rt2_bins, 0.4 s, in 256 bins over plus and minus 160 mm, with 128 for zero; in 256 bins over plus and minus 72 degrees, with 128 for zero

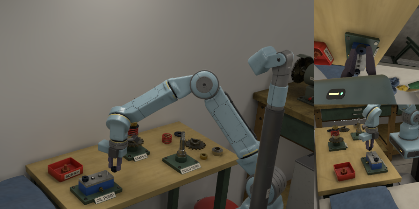R 481 335 83, 1 1 -100, -91 -42 -1, 23. Base. Camera -824 1228 1029, 71 -58 -40, -61 -79 6

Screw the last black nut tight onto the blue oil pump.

0 134 139 144 127 127 206 255 128 128 128
